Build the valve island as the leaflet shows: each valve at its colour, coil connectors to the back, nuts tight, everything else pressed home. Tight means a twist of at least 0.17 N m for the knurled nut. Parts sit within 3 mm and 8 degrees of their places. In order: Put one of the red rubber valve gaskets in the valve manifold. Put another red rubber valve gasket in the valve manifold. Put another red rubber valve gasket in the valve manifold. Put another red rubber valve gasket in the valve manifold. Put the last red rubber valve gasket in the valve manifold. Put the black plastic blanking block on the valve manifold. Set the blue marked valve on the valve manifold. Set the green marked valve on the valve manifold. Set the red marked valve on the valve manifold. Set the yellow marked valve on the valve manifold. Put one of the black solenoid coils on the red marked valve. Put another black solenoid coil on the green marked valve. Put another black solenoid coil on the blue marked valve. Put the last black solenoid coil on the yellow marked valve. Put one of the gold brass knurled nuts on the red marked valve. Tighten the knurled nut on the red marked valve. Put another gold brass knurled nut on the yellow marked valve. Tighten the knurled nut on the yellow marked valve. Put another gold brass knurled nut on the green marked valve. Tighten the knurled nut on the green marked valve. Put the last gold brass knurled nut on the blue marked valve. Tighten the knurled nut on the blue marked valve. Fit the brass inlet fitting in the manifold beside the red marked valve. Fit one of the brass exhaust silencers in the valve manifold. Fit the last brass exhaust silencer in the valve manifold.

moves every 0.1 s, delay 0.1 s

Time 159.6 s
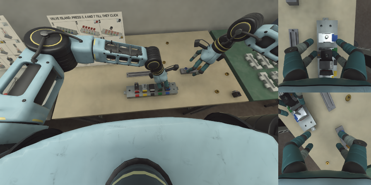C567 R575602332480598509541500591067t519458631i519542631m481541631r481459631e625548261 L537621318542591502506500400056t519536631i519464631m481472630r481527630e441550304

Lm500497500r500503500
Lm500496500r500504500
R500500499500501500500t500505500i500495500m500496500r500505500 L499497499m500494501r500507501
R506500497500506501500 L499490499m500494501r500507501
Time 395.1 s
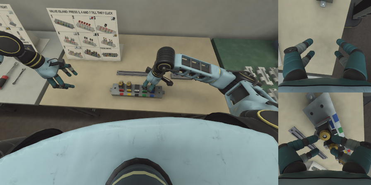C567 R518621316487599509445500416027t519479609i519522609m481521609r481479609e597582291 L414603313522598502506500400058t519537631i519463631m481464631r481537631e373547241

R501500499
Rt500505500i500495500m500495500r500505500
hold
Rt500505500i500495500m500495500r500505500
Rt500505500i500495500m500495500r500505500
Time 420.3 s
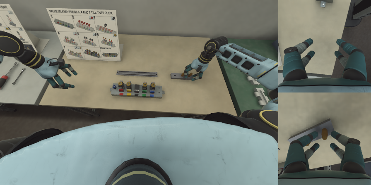C567 R588634337494599489588500453031t519476631i519523631m481523631r481477631e619563274 L414603313521598502506500400058t519537631i519463631m481464631r481537631e373547241

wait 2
Rt500504500i500496500m500495500r500504500
hold
Rt500504500i500496500m500495500
Rt500504500i500496500m500495500r500504500
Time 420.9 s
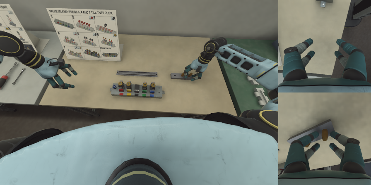C567 R588634337494599489588500453026t519479631i519521631m481520631r481479631e619563274 L414603313521598502506500400058t519537631i519463631m481464631r481537631e373547241

Rt500504500i500496500m500495500r500504500
Rt500504500i500496500m500495500r500504500
Rt500504500i500496500m500495500r500504500
Rt500504500i500496500m500495500r500504500
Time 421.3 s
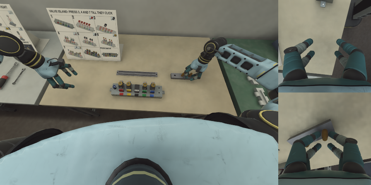C567 R588634337494599489588500453017t519484631i519517631m481515631r481484631e620563274 L414603313521598502506500400058t519537631i519463631m481464631r481537631e373547241

Rt500504500i500495500m500495500r500504500
Rt500499500i500501500m500495500r500504500
R500500499i500501500m500495500r500504501
Rm500495500r500504501
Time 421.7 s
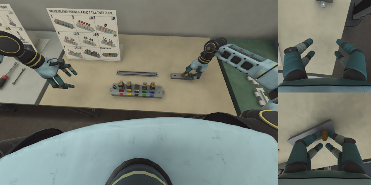C567 R588634337494599490588500453013t519486631i519515632m481509631r481488631e620563274 L414603313522598502506500400058t519537631i519463631m481464631r481537631e373547241

Rr500504500
Rr500506500
Rt500504499i500493498m500494497r500506497
Rt500510496i500483493m500485492r500515492
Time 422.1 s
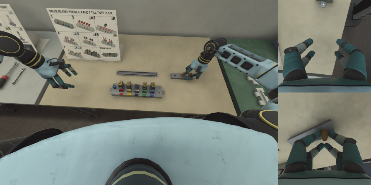C567 R588634337494599489588500453015t519485631i519516631m481506632r481492632e619563274 L414603313521598502506500400058t519537631i519463631m481464631r481537631e373547241

Rt500502501i500499500m500498500r500503500
Rt500505499i500491497m500490496r500511496
Rt500511495i500482492m500481490r500519490
Rt500516492i500475487m500474484r500526484
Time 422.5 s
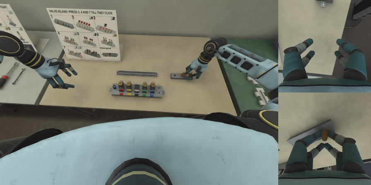C567 R588634337494599489588500453011t519487631i519514631m481505631r481494631e620563274 L414603313521598502506500400058t519537631i519463631m481464631r481537631e373547241

hold
Rt500515493i500475487m500474484r500526484
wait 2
R500491499
R499482498500498500500
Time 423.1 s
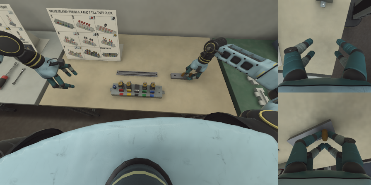C567 R588634337494599489588500453010t519487630i519513631m481504631r481494631e619563274 L414603313521598502506500400058t519537631i519463631m481464631r481537631e373547241

R492467495500490500500
R482457492500480500500
R469458486500465500500
R458467481500452500500
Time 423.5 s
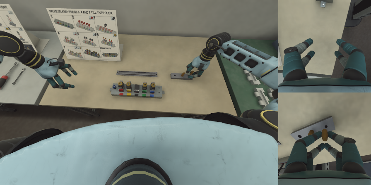C567 R586627336495599489592500460010t519487630i519513631m481504631r481494631e620561273 L414603313521598501506500400058t519537631i519463631m481464631r481537631e373547241

R451480478499443500500
R447489476499439500500
R446495475499437500500
R445499475500437500500
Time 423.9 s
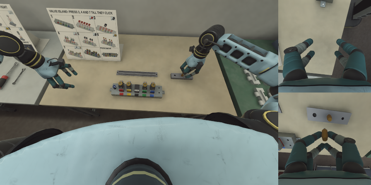C567 R572618330502599488599500514010t519488630i519513631m481504631r481494631e618561277 L414603313521598501506500400058t519537631i519463631m481464631r481537631e373547241

R445501475500437500500
R446503475499438500500
R448504475499439500500
R451505476499443501500
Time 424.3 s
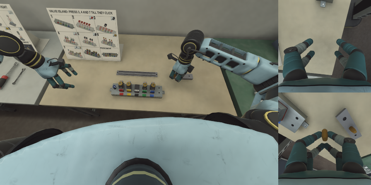C567 R555618323510599492568499573010t519488630i519513631m481504631r481494631e613566284 L414603313521598501506500400058t519537631i519463631m481464631r481537631e373547241

R458510480500451501500
R467514484500462501500
R480517489500475501500
R490516494
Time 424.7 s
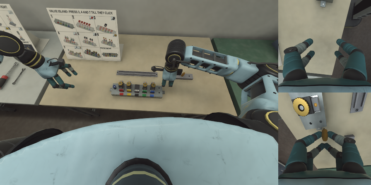C567 R541621317512599498518500598010t519488630i519513631m481504631r481494631e606570291 L414603313521598501506500400058t519537631i519463631m481464631r481537631e373547241

R497511497
hold
hold
hold
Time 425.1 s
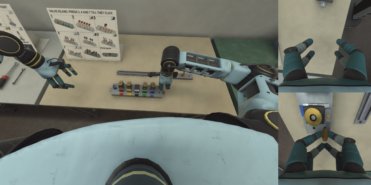C567 R538625316512599499506500600010t519488630i519513631m481504631r481494631e604572291 L414603313522598502506500400058t519537631i519463631m481464631r481537631e373547241

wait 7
R501501500
R502502500
R502504500
R501505500
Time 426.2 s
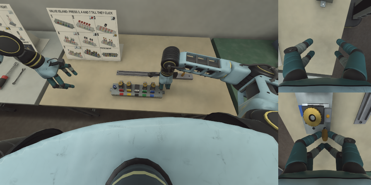C567 R538626316512599499507500600010t519488630i519513631m481504631r481494631e604572291 L414603313522598502506500400058t519537631i519463631m481464631r481537631e373547241

R501506499
R500507499
R501507499
R501506499501500500500
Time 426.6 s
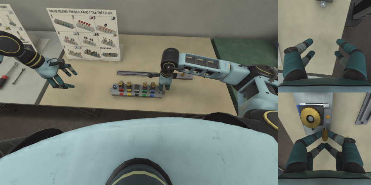C567 R538628316512599499507500600010t519488630i519513631m481504631r481494631e604572291 L414603313522598502506500400058t519537631i519463631m481464631r481537631e373547241

R501504499
hold
R500501499
hold
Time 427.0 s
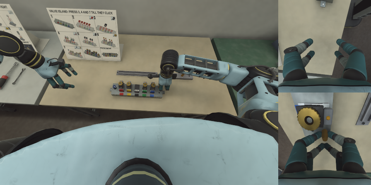C567 R538629316512599500507499600010t519488630i519513631m481504631r481494631e604573290 L414603313522598502506500400058t519537631i519463631m481464631r481537631e373547241

hold
R501501499
R501503499
R501505499
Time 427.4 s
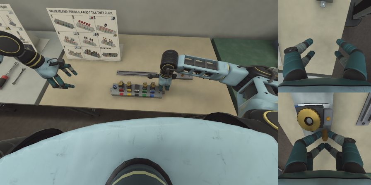C567 R538630316512599500507499600010t519488630i519513631m481504631r481494631e604573290 L414603313522598502506500400058t519537631i519463631m481464631r481537631e373547241

R501505499
R500505499
R501504499
R501504499
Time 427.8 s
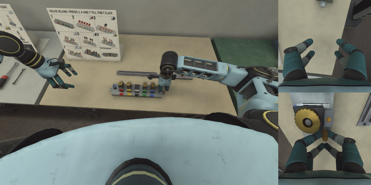C567 R538631316512599500507499600010t519488630i519513631m481504631r481494631e604574290 L414603313522598502506500400058t519537631i519463631m481464631r481537631e373547241

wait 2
R501501499t500511496i500480491m500480489r500520489
R501500499t500504499i500493498m500493497r500507497
Rt500499500i500501500m500501500r500499500
R501500499t500497500i500503500m500503500r500497500
Rt500495500i500505500m500505500r500495500
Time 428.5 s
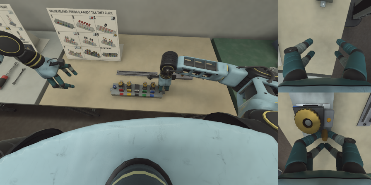C567 R538631316512599500507499600014t519485630i519515631m481506632r481492632e604574290 L414603313522598501506500400058t519537631i519463631m481464631r481537631e373547241

Rt500488500i500512499m500517499r500485499
Ri500509500
Rt500496500i500504500
Rr500495500
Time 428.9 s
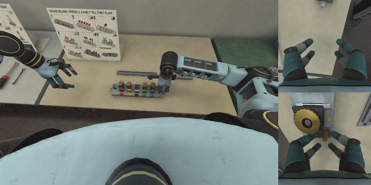C567 R538631316512599500507499600033t519475630i519524631m481521631r481479631e604574290 L414603313522598502506500400058t519537631i519463631m481464631r481537631e373547241

Rm500502500
R501498499
R501492499t500500501
R502483500
R511473506500503500500
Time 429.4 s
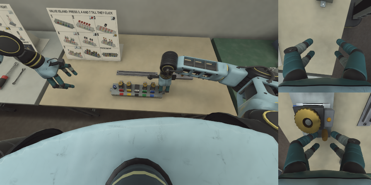C567 R538630316512599500507499600030t519477631i519523631m481523631r481477631e604573290 L414603313522598502506500400058t519537631i519463631m481464631r481537631e373547241

R524467513500507500500
R542473522499513500500
R556483530499517500500
R566492535500520500500
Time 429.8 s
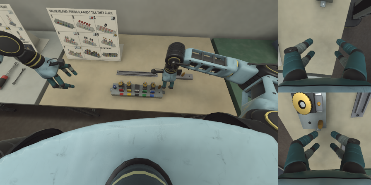C567 R544622319512599499512499599031t519476631i519523631m481523631r481477631e608569289 L414603313522598502506500400058t519537631i519463631m481464631r481537631e373547241

R569496537500520499500
R569498536500520499500
R566499535500519499500
R557503530500517500500
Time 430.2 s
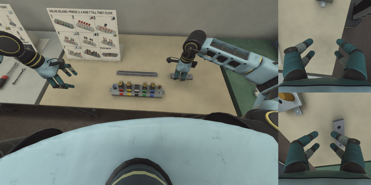C567 R564620330511599496533500594031t519476631i519523631m481523631r481477631e615563281 L414603313522598502506500400058t519537631i519463631m481464631r481537631e373547241

R545508524501514500500
R529512514
R516513507
R506509502
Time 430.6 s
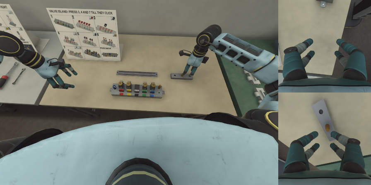C567 R581622339510599494549501587030t519476631i519523631m481523631r481477631e617562278 L414603313522598502506500400058t519537631i519463631m481464631r481537631e373547241

hold
hold
hold
hold
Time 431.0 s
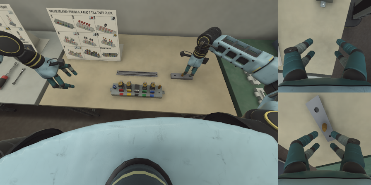C567 R582624339510599494549500587030t519476631i519523631m481523631r481477631e617562278 L414603313522598502506500400058t519537631i519463631m481464631r481537631e373547241

R500500499
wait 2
R500503499
R500507499
R500515499
R500520499
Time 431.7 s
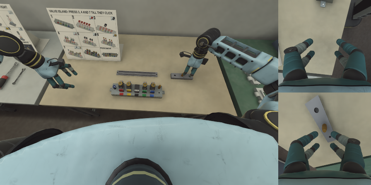C567 R582626339510599494549500587030t519476631i519523631m481523631r481477631e617562278 L414603313522598502506500400058t519537631i519463631m481464631r481537631e373547241

R500522499
R500520499
R500516499
R499511499
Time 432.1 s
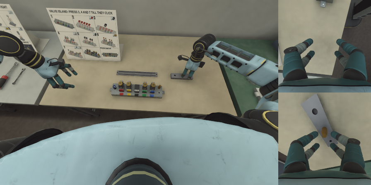C567 R582632339510599494549500587030t519476631i519523631m481523631r481477631e616564279 L414603313522598502506500400058t519537631i519463631m481464631r481537631e373547241

hold
R500502499
hold
hold
Rt500506500i500496500m500495500r500505500
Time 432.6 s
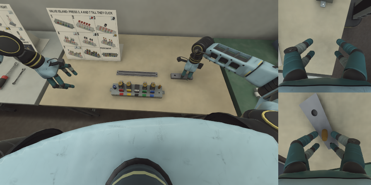C567 R581634339510599494549500587030t519476631i519523631m481523631r481477631e616565279 L414603313522598502506500400058t519537631i519463631m481464631r481537631e373547241

hold
Rt500506500i500496500m500495500r500505500
Rt500506500i500496500m500495500r500505500
Rt500506500i500496500m500495500r500505500
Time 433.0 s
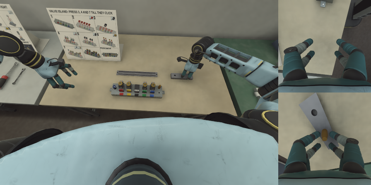C567 R581634339510599494549500587021t519483631i519519631m481518631r481482631e616565279 L414603313522598502506500400058t519537631i519463631m481464631r481537631e373547241

Rt500506500i500496500m500495500r500505500
Rt500506500i500496500m500495500r500505500
Rt500500499i500501500m500495500r500505500
Rm500495500r500505500
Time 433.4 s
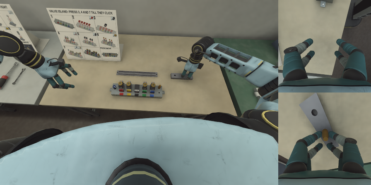C567 R581634339510599494549500587013t519488632i519517631m481512631r481488631e616565279 L414603313522598502506500400058t519537631i519463631m481464631r481537631e373547241

Rm500495500r500505500
Ri500499500m500495500r500505500
Rm500495500r500505500
Rt500504499i500494498m500495498r500505498
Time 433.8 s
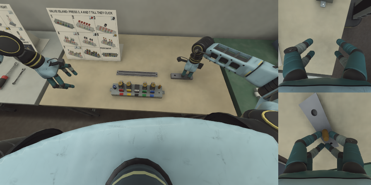C567 R581634339510599494549500587015t519486631i519518631m481508631r481493631e616565279 L414603313522598501506500400058t519537631i519463631m481464631r481537631e373547241

Rt500510496i500484494m500486492r500514492
Rt500515493i500476489m500478486r500522486
Rt500515492i500476488m500478485r500523485
Rt500516493i500476488m500478486
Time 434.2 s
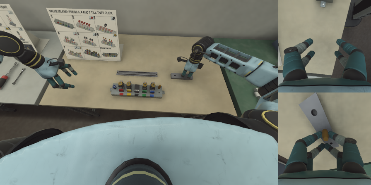C567 R581634339510599494549500587010t519489630i519515630m481505630r481495630e616565279 L414603313522598502506500400058t519537631i519463631m481464631r481537631e373547241

Rt500515493r500522486
Rm500478487
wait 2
R500490499
R497481497500501500500
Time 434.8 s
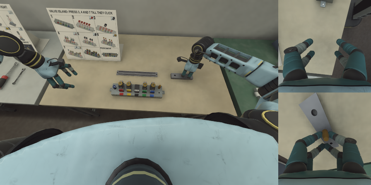C567 R581634339510599494549500587010t519489630i519515630m481505630r481495630e616565279 L414603313522598502506500400058t519537631i519463631m481464631r481537631e373547241

R484472486500504500500
R467470473500508500500e502490501
R451473460500511499500e500494503
R440478452499513500500e495501508
